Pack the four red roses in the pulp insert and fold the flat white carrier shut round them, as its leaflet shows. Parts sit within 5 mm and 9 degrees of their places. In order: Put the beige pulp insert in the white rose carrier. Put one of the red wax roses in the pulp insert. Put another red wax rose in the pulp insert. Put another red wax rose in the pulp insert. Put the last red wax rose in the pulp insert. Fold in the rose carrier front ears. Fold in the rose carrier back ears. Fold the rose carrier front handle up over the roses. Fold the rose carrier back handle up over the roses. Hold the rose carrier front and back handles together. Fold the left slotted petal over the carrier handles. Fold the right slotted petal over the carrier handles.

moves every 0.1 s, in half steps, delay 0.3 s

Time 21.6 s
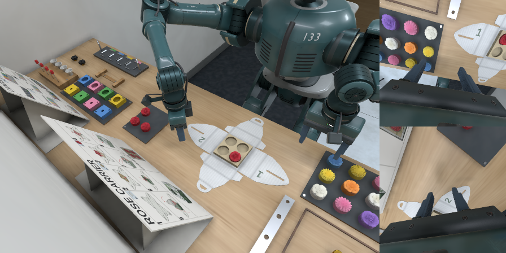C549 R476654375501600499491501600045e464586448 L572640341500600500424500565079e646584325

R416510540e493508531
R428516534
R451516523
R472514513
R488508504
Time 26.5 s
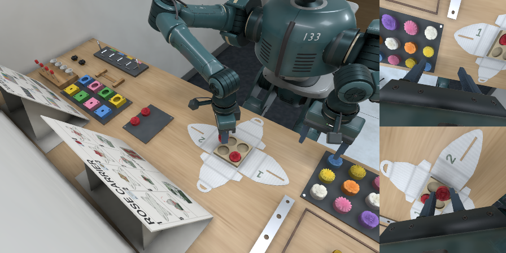C549 R514656367499600500491500600033e475581427 L572640341500600500424500565079e646584325

R517504495
hold
hold
hold
hold
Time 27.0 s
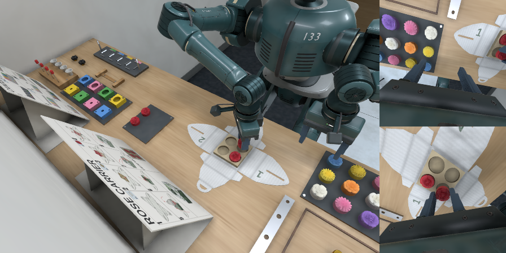C549 R526658362499600500491500600033e482582418 L572640341500600500424500565079e646584325

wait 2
R500504500
R500508500
R501512498
R501516498
R500518500
R500518500
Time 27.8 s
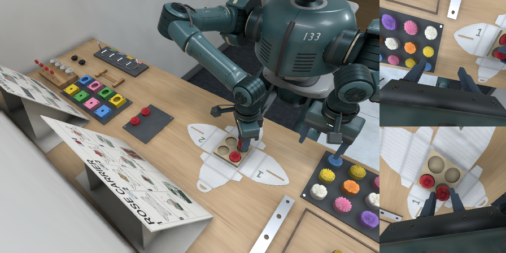C549 R527659363500600500491500600033e482582418 L572640341500600500424500565079e646584325

R500514500
R500510500
hold
hold
hold
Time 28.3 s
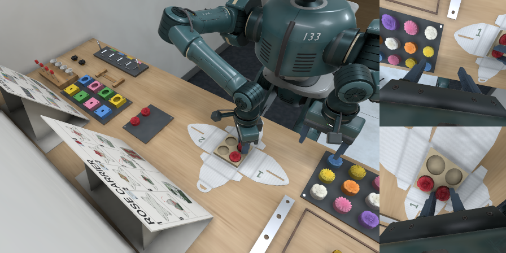C549 R527663362499600500491500600033e482584417 L572640341500600500424500565079e646584325

R498500499500500500508
hold
R500500500500500500510
R500500500500500500505
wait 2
R500496500
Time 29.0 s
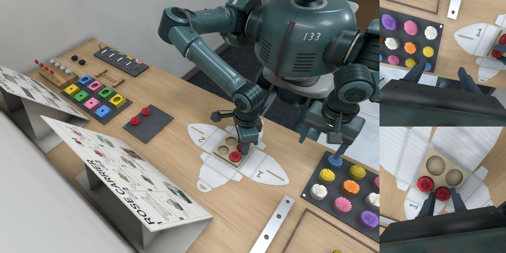C549 R526664362499600500491500600042e482585417 L572640341500600500424500565079e646584325

R500490500
R492476504
R479462512
R457458525500500500503
R435466538
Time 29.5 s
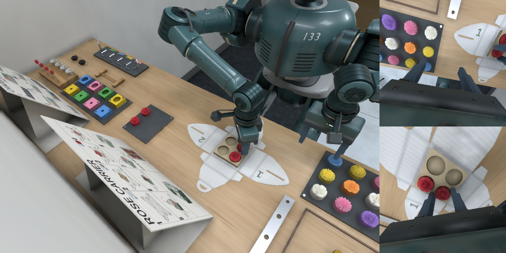C549 R526663362499600500491500600039e482584417 L572640341500600500424500565079e646584325

R417478547e454488575
R407490552e454496581
R405498553e455506584
R405502553e461510584
R404500555e467512586
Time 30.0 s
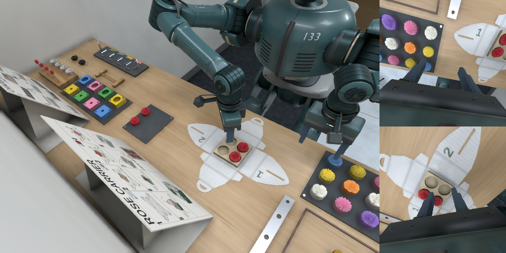C549 R513654370500600500491500600042e473580431 L572640341500600500424500565079e646584325

R404500555500500500503e472516584
R405500553e479514582
R402500554
R404500555501500503500
R404500555
